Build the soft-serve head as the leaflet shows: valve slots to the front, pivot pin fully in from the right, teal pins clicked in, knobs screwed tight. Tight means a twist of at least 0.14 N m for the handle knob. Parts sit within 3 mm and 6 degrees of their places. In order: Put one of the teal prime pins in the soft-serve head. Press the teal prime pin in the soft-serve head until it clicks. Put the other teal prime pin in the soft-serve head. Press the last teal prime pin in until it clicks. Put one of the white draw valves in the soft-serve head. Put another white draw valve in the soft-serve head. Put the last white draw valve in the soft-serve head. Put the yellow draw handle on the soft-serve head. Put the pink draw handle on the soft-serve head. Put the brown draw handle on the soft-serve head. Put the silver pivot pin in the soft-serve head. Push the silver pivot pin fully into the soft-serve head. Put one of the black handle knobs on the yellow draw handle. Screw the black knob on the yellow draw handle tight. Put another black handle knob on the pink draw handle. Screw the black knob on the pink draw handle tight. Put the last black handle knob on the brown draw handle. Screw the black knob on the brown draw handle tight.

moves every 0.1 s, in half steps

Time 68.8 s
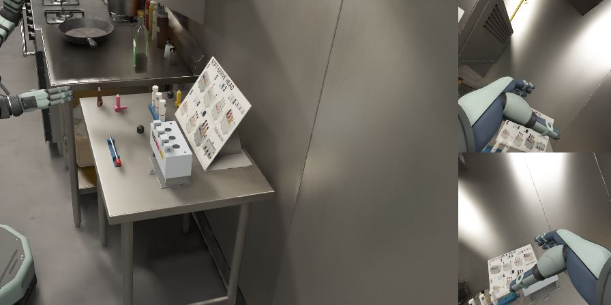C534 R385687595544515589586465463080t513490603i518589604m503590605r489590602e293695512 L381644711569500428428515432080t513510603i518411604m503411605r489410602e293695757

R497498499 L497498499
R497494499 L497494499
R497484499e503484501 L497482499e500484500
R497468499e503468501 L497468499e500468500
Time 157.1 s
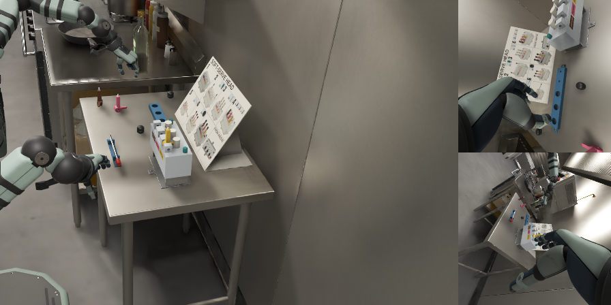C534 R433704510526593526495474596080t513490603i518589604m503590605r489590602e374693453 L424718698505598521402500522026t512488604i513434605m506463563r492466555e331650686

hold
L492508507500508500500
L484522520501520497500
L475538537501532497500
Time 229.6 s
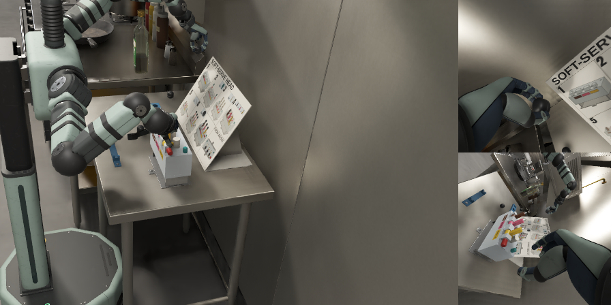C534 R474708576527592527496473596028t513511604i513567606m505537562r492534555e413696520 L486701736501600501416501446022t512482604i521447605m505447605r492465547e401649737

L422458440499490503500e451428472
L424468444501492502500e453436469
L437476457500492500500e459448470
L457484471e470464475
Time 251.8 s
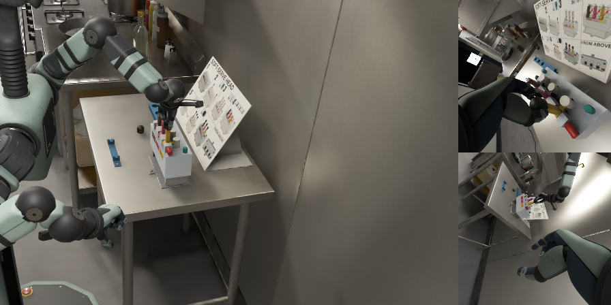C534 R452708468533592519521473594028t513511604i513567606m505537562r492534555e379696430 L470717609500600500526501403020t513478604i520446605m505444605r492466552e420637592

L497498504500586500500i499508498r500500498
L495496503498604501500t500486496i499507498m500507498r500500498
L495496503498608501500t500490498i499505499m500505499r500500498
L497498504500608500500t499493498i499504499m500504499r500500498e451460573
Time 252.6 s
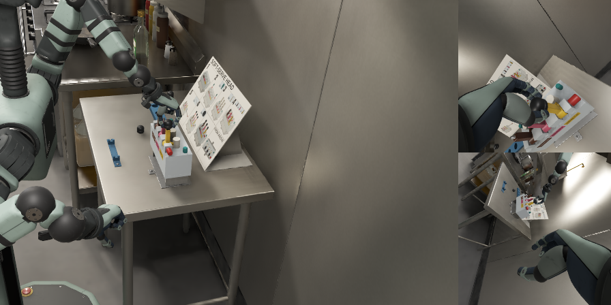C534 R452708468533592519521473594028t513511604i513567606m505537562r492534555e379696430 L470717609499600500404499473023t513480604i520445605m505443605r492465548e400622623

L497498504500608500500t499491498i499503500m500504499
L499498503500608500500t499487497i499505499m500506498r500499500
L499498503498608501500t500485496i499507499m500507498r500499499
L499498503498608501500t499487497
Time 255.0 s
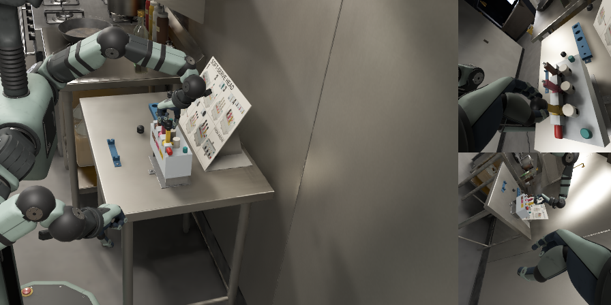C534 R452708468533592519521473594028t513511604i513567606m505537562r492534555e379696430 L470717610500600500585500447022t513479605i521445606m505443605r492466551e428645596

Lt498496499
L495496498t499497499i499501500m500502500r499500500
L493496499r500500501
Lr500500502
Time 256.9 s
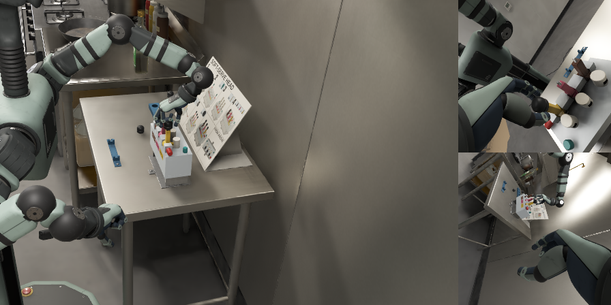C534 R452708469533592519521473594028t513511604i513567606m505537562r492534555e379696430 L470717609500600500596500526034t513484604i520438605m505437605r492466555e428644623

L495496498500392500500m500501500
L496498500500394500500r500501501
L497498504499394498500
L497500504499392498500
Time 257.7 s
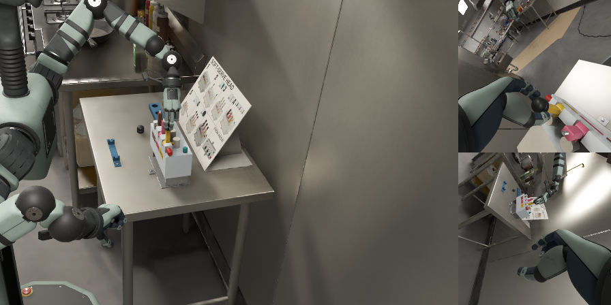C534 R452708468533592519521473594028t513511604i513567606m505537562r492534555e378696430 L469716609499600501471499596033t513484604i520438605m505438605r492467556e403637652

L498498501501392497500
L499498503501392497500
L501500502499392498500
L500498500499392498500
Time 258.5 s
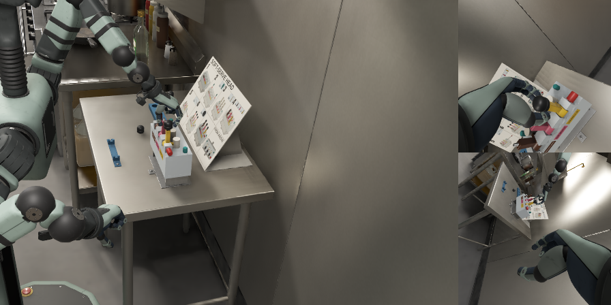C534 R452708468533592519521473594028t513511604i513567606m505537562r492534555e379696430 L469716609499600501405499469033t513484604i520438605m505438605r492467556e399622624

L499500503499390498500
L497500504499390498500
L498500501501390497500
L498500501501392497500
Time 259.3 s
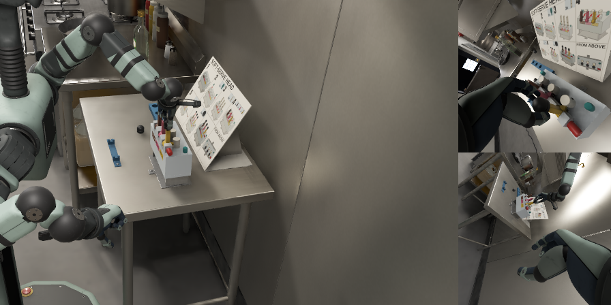C534 R452708468533592519521473594028t513511604i513567606m505537562r492534555e379696430 L470716609500600500529500404033t513484604i520438605m505438605r492467556e419636592

L496500502
hold
hold
hold
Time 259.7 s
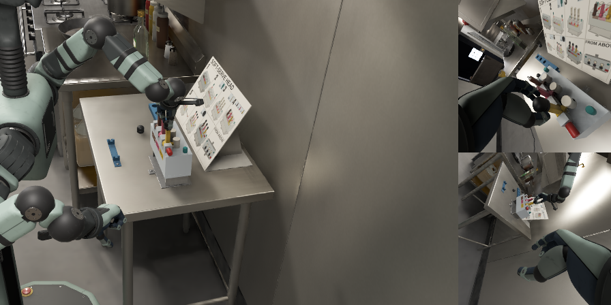C534 R452708468533592519521473594028t513511604i513567606m505537562r492534555e378696430 L469716609501600500535500406033t513484604i520438605m505438605r492467556e420637592

hold
L500502504
hold
hold
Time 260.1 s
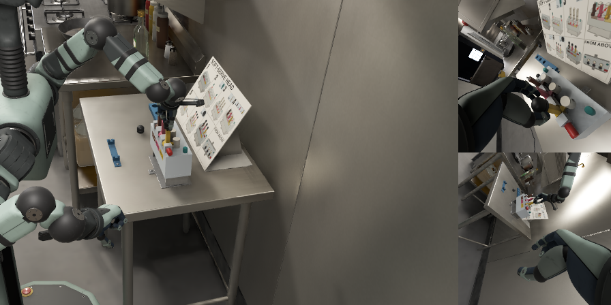C534 R452708468533592519521473594028t513511604i513567606m505537562r492534555e379696430 L470717609500600500534500406033t513484604i520438605m505438605r492467556e420637592

hold
hold
L498500501t500499500m500502500
L498502501t500495500i500504500m500505500
Lm500505500
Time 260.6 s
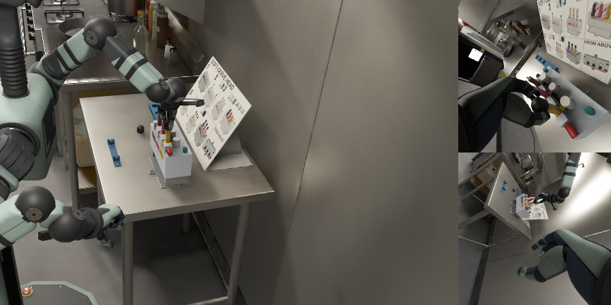C534 R452708468533592519521473594028t513511604i513567606m505537562r492534555e379696430 L470717609500600500534500406032t513483605i520438605m505439605r492467556e420638592

L497500504500502500500t500495500m500504500
Lt499500500m500501500
Lt501484496i499506499m500508497r500499499
L496500502500504500500t503469487i498513496m499515493r500500497
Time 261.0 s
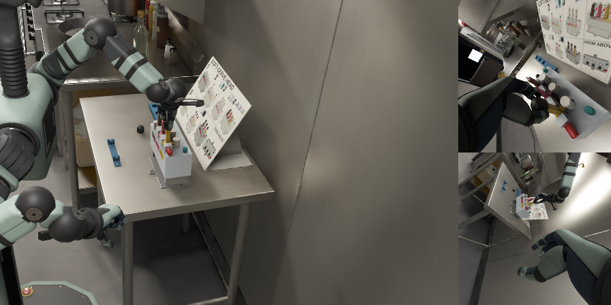C534 R452708468533592519521473594028t513511604i513567606m505537562r492534555e379696430 L470717609500600500534500406024t513479605i520442605m505442605r492466556e420637592

L496500502500512500500t504464482i498517494m499519491
L497498504500548500500t503469486i498515495m499517492r500500498
L497498504500586500500t502476491i499512497m500515494r500500498
L495496503500604500500t500484495i499509498m500511497r500500498
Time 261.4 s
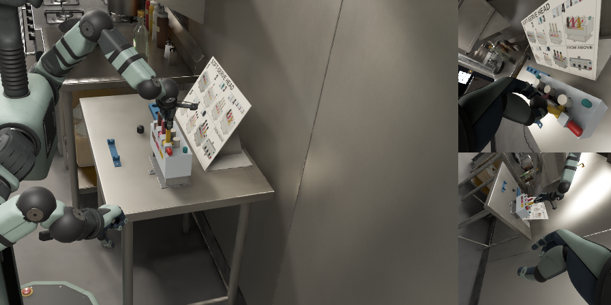C534 R452708468533592519521473594028t513511604i513567606m505537562r492534555e379696430 L470717610500600500500500400020t514476604i520443605m505443605r492466553e415632596

L495498503498608501500t499485495i499507498m500510497r500500498e448454558
L496498502498608501500t498487496i499506498m500509497r500500498
L499498503500608500500t498489497i499505499m500508497r500500498
L499498503500608500500t498491498m500507498r500500498
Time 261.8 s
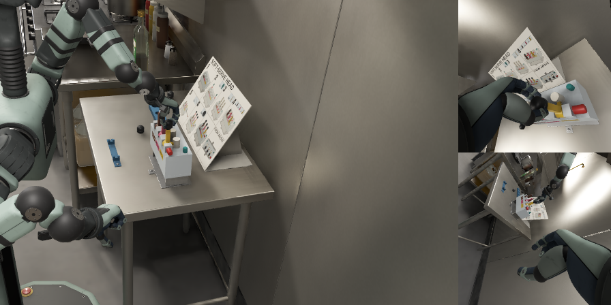C534 R452708468533592519521473594028t513511604i513567606m505537562r492534555e379696430 L470717609500600500428500430021t514477604i520443605m505443605r492466550e404623610

L498500501498608501500r500499498
L496500502498608501500t498489497
L497498504500608500500i500504499r500499499e474532640
L499498503500608500500t498489497i500503499r500499499
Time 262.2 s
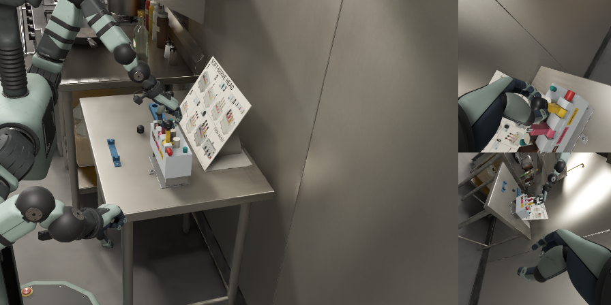C534 R452708468533592519521473594028t513511604i513567606m505537562r492534555e379696430 L470717609500600500400500502022t513478604i520443605m505443605r492465548e396625636

L499500503498608501500
L499500503498608501500t498490497r500499499
L498498501500610500500t498489497i499504499
L498498501500610500500t499487496i499505499m500508497
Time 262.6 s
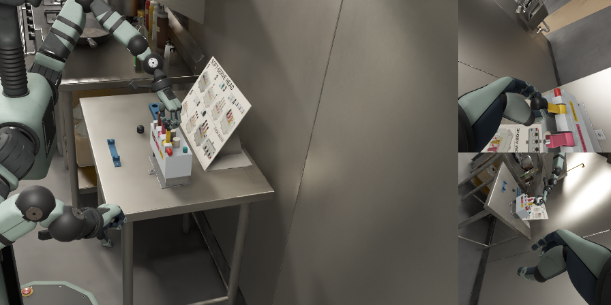C534 R452708468533592519521473594028t513511604i513567606m505537562r492534555e379696430 L470717609500600500431500573022t513478604i520443605m505443606r492464547e397634652

L498498501500608500500t499485496i499506499
L499500503500608500500t499484496m500509497
L496498502500608500500
L496498500500608500500t499486496
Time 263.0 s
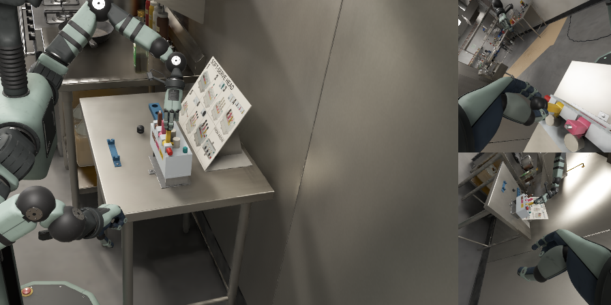C534 R452708468533592519521473594028t513511604i513567606m505537562r492534555e378696430 L470717610500600500504500600021t513478604i520443605m505443606r492464547e409639648

L496498500501608502500t498488496i500504499m500507497
L496500502501608502500t498492498i500502500m500505498
L496500502499608503500t498495499i500501500m501504499
L496498500499608503500t498494498m501505498
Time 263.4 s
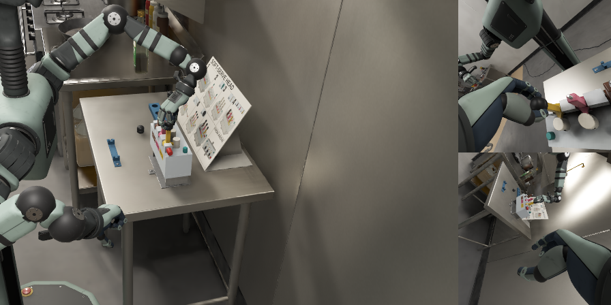C534 R452708468533592519521473594028t513511604i513567606m505537562r492534555e378696430 L470717609500600500575500566023t513478604i520443605m505443605r492464547e423643634

L496498502500608500500t498492498i500503499m500506498
L496498502500608500500t498491498
L496498502500606500500
L496500502500606500500t499491498e502498383
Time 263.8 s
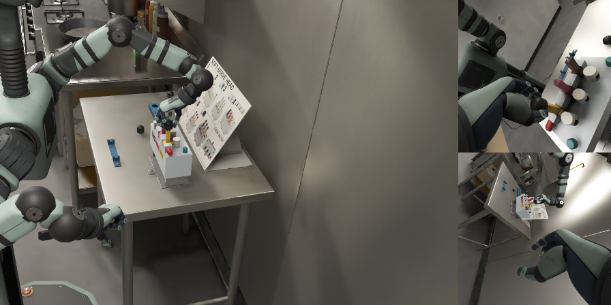C534 R452708468533592519521473594028t513511604i513567606m505537562r492534555e378696430 L470717609500600500600500493022t512478604i520443605m505443605r492464547e430645614

L496500502500600500500
L496496500500564500500t499490498
L496496502500524500500
hold
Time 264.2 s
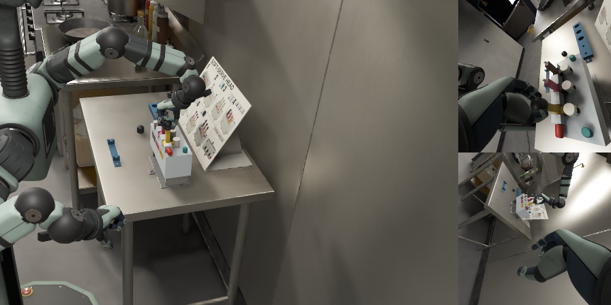C534 R452708468533592519521473594028t513511604i513567606m505537562r492534555e378696430 L470717609500600500585500447022t512478605i520443605m505443606r492464547e428645596

Lt499492498
Lt500493498
Lt500494498i499501499m500505498
L495498498i499501500
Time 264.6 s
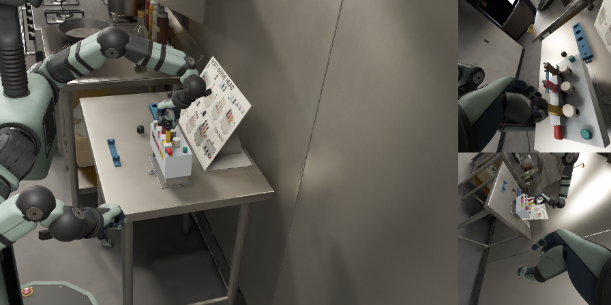C534 R452708468533592519521473594028t513511604i513567606m505537562r492534555e378696430 L470717610500600500585500447023t512479604i520443605m505443605r492464547e428645596

L495496498t500492498i499502500m500506498
Lt500488497i499504499m500507497
Lt500484496i499506498m500509497
Lt500485496
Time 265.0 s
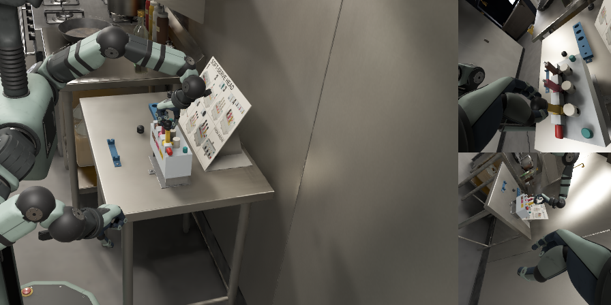C534 R452708468533592519521473594028t513511604i513567606m505537562r492534555e378696430 L470717609500600500585500447022t512478604i520443605m505443605r492464547e428645596

hold
Lt500492498i500503499m500505498
L496496500t500499500i500501500m500501500
L496494502t500501500i500499500m500499500
L495494503500498500500t500501500
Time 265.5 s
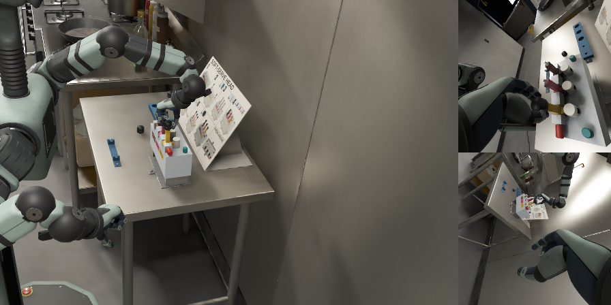C534 R452708468533592519521473594028t513511604i513567606m505537562r492534555e378696430 L470716609500600500585500448025t512480605i520442605m505441606r492464547e428644596

Lt500501500i500499500m500499500
L496500502500496500500i500499500
L498500501500476500500t500503499i500497500m500497499
L498500501500436500500
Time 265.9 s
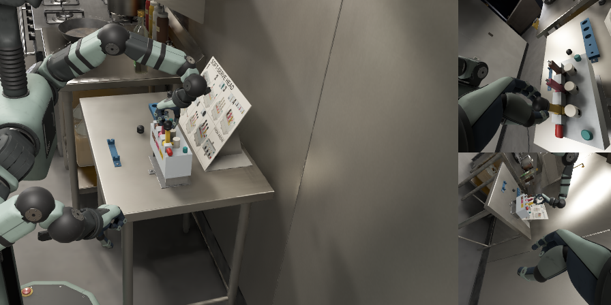C534 R452708468533592519521473594028t513511604i513567606m505537562r492534555e378696430 L470716609500600500589500454027t512481604i520441605m505440606r492464547e428644600

L497500504499406498500t500503500
L497500506499394498500r500501504
L496498505500392500500r500502505
L496498500500392500500i500499500r500502506
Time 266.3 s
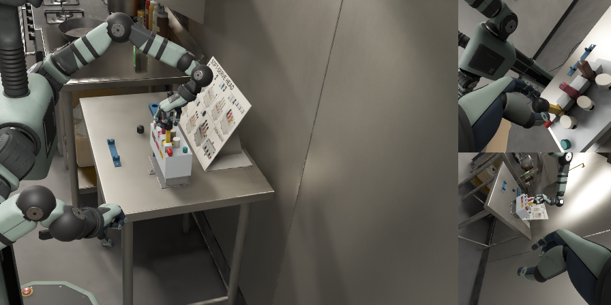C534 R452708468533592519521473594028t513511604i513567606m505537562r492534555e378696430 L470716609500600500593500536032t512484604i520439605m505438605r492466551e427644623

L496498500500394500500r500501505
L496498500499394498500
L496498502499392498500r500500502
L497500504499392498500
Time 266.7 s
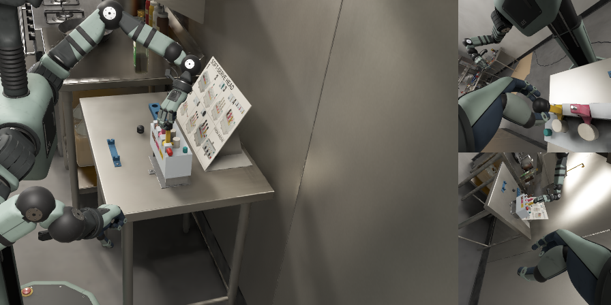C534 R452708468533592519521473594028t513511604i513567606m505537562r492534555e378696430 L469716609500600500548500587033t512484604i520438605m505438605r492466555e418641641

L497500504500394500500
L498498501500394500500
L498498501502392499500e432484542
L498498501501392497500
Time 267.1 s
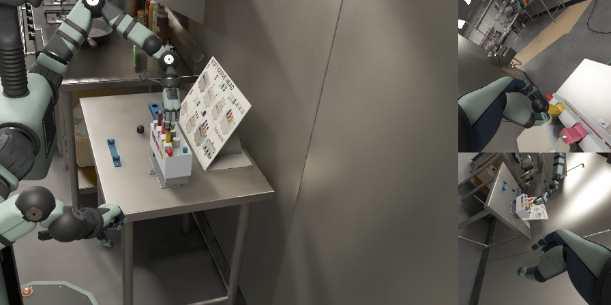C534 R452708468533592519521473594028t513511604i513567606m505537562r492534555e378696430 L469716609499600500462499592033t512484604i520438605m505438605r492466555e403637652

L499498503501394497500
L499500503501392497500
L498500501502392499500
L500498500499392498500
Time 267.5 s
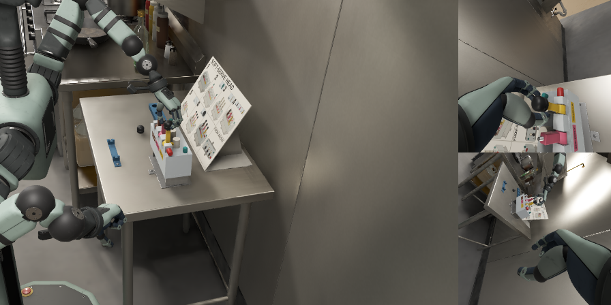C534 R452708468533592519521473594028t513511604i513567606m505537562r492534555e379696430 L469717609499600501407499538033t512484604i520438605m505438605r492466555e394631649

L500498500499392498500
L498498501501392497500
L498498501502392499500
L498498501499392498500
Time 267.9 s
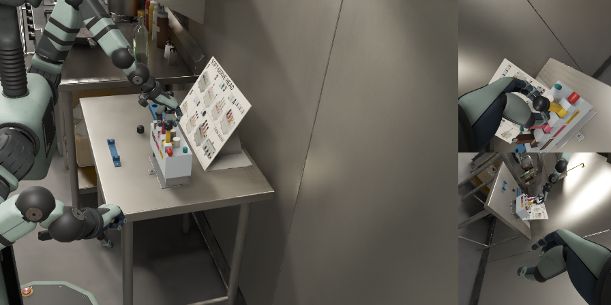C534 R452708468533592519521473594028t513511604i513567606m505537562r492534555e379696430 L469716609499600501408499461033t512484604i520438605m505438605r492466555e398622624

L499498503499390498500
L499500503499390498500
L499500503501392497500
L498500501502392499500
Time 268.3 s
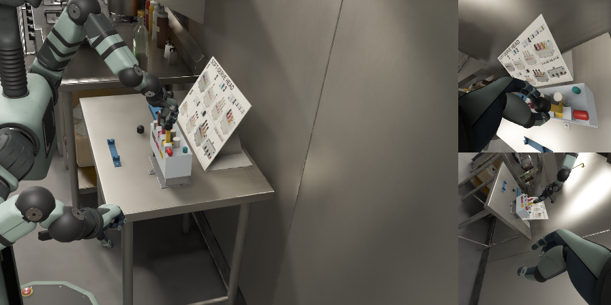C534 R452708468533592519521473594028t513511604i513567606m505537562r492534555e379696430 L470716609500600500455500411033t512484604i520438605m505438605r492466555e407625602

L498500501500392500500
L496500502499392498500
L496500500499412498500
L497500499500454500500
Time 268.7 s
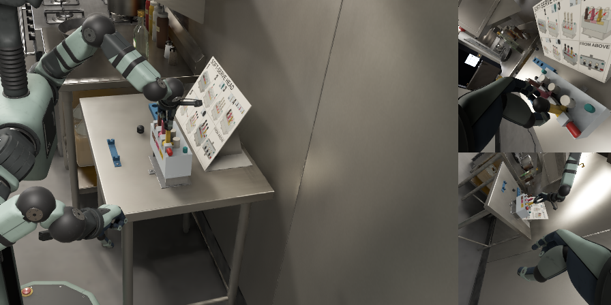C534 R452708468533592519521473594028t513511604i513567606m505537562r492534555e379696430 L470716609500600500532500405033t512484604i520438605m505438605r492466555e419636592

hold
hold
hold
L496500502
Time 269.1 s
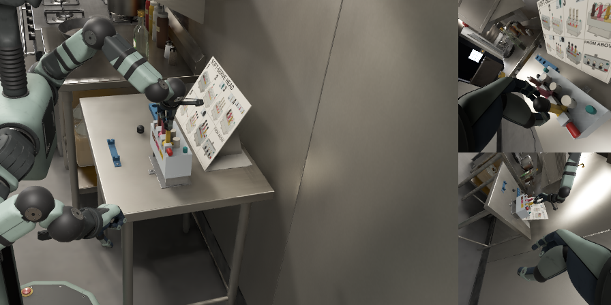C534 R452708468533592519521473594028t513511604i513567606m505537562r492534555e378696430 L469716609500600500533500406033t512484604i520438605m505438605r492466555e420637591

Lt500498500
L497506504t500495500i500503500m500504500
L497508504i500507500
L496506502t500495500i500508500m500504500
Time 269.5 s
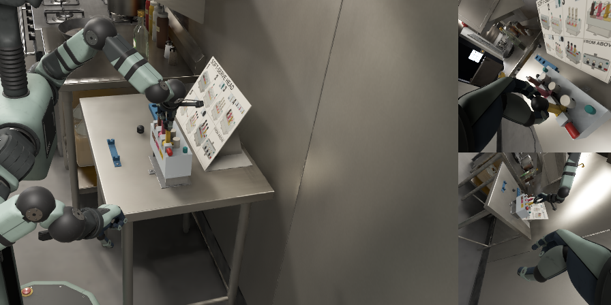C534 R452708468533592519521473594028t513511604i513567606m505537562r492534555e379696430 L470717609500600500533500406026t512480604i520442605m505441605r492466555e420637591

L496502502500502500500t500496500i500503500m500504500
Lt500501500i500498500m500504500
Lm500504500
L498500501500504500500t502485496i499507498m500505498
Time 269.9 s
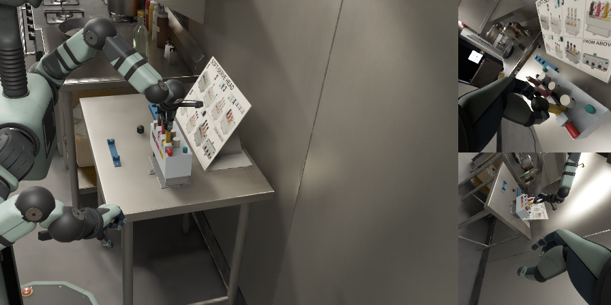C534 R452708468533592519521473594028t513511604i513567606m505537562r492534555e379696430 L469718609500600501532501405026t512481605i520441605m505444605r492466555e420637591

L496500502500510500500t503470489i498515496m500511495r500500498
L497500504500546500500t502475492i499512497m500508496
L497498504498586501500t502476491i498513497m500510496r500500497
L496498502498606501500t502473489i498515495m500512495
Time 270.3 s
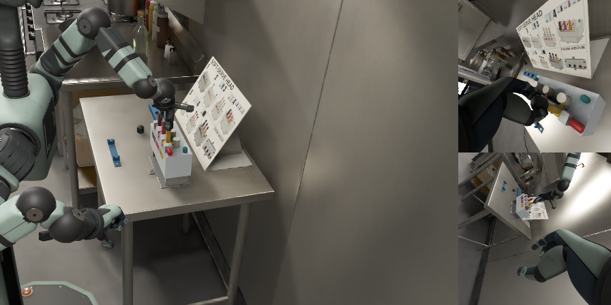C534 R452708468533592519521473594028t513511604i513567606m505537562r492534555e379696430 L470718609499600500489500401020t513477604i520443605m505444605r492466553e415632595

L495498503497610499500t503471488i498517495m500513494r500500498e448452563
L496498502497610499500t503469486i498518494m499514493r500500498
L499498503500610500500t504466483i497520493m499516492r500500498
L498500501500610500500t505462480i496521492m499518491r500500498
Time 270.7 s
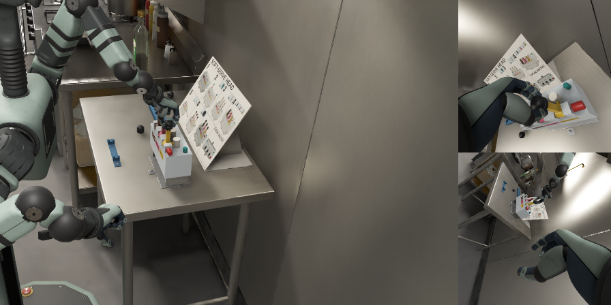C534 R452708468533592519521473594028t513511604i513567606m505537562r492534555e379696430 L470718609500600501420500439019t513476604i521443605m505444604r492466550e404623610

L498498501498612501500t505462479i496522492m500519491r500499498
L496498502498612501500r500499498
L497500504498610501500t504464481i497521492m499518491
L497500504499610503500t503466483i497520493m497517492r500499498
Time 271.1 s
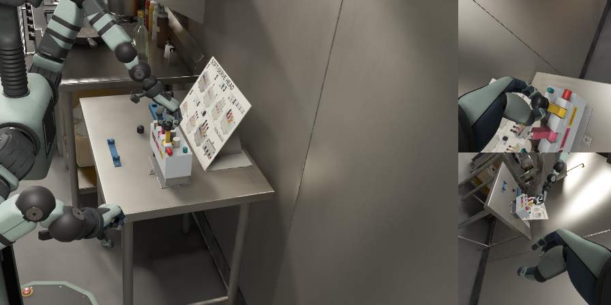C534 R452708468533592519521473594028t513511604i513567606m505537562r492534555e379696430 L470718609500600500401500516020t512476604i521443605m506444605r492465548e396625637

L497500504499612503500t503468486i497518494m497515493
L497500504499612503500t503471487i497516494r500499499
L497498504499612503500t503473488m501513494
L498498505499612503500t503473489r500499500
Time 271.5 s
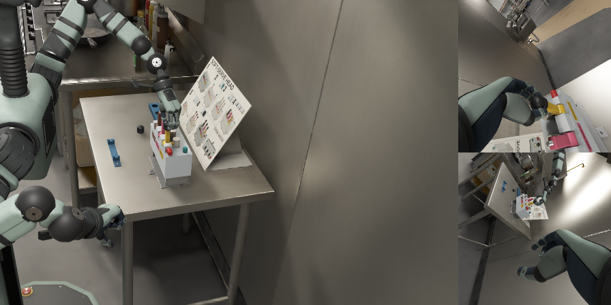C534 R452708468533592519521473594028t513511604i513567606m505537562r492534555e378696430 L469718609500600500445500583019t513476604i520443605m504444605r492464547e398634652

L498500505498612501500
L499500503500612500500t503472488i497517494m500514494
L498498501500612500500
L496498502501610502500
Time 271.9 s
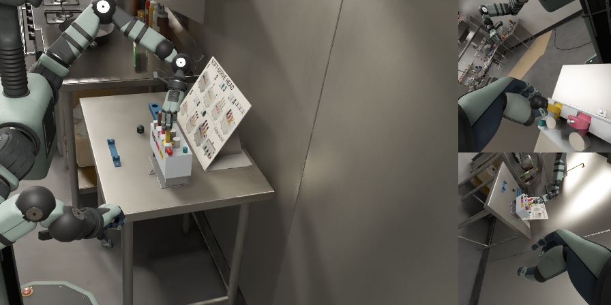C534 R452708468533592519521473594028t513511604i513567606m505537562r492534555e379696430 L470718609500600500524500597020t513476604i519443605m504445604r492464547e411639646

L496498502501610502500t503469486i498518493m501514493
L496500502500610500500
L496500502500608500500t502468485i498519493m501515493
L495498503501584502500
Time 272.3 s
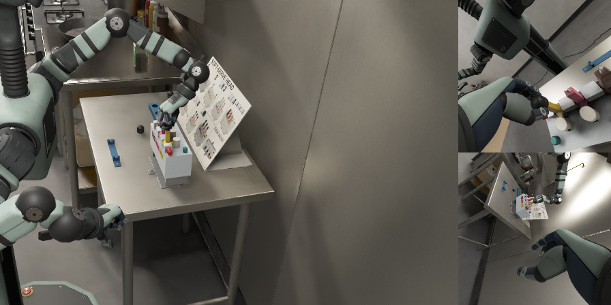C534 R452708468533592519521473594028t513511604i513567606m505537562r492534555e378696430 L470718609500600500586500551019t516476604i520443605m505445604r492464547e425644631

L495498503501558502500
L496498505500544500500
L495498507500540500500
L497498506500540500500t495467484m500513494
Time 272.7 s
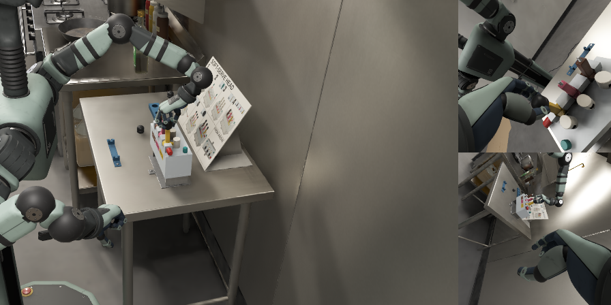C534 R452708468533592519521473594028t513511604i513567606m505537562r492534555e378696430 L470718609500600500598500521019t519477604i520443605m505446604r492464547e428645623

L497498506500540500500e506500458
L497498506500540500500
L497498506502540499500t492468484
L497498506502526499500
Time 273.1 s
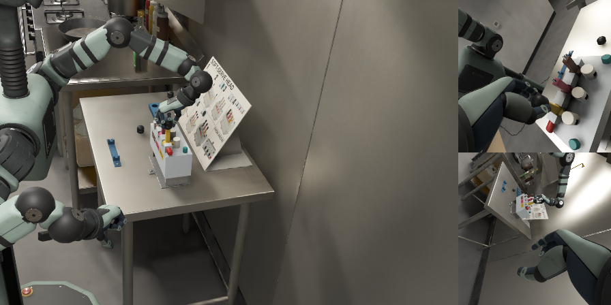C534 R452708468533592519521473594028t513511604i513567606m505537562r492534555e378696430 L470718609500600500600500496018t522476604i519443605m504447604r492464547e429644614

Lt488468484
L498498508500504500500
Lt486468484
Lt491472488i499516495m501510496
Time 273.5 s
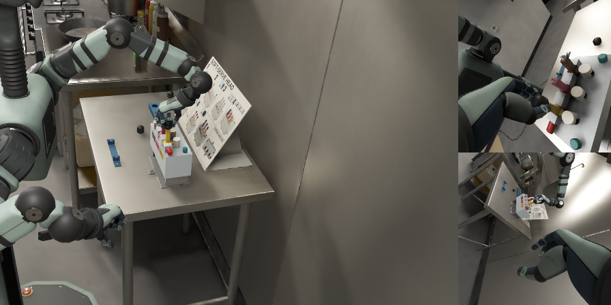C534 R452708468533592519521473594028t513511604i513567606m505537562r492534555e379696430 L470718609500600500600500492018t522476604i519443605m504447604r492464547e429644613

L497496506502496499500t495490498i500506499m501504499
L497496506502492499500t500501500i500499500m500499500
L497498506502490499500
L496498505500488500500i500499500
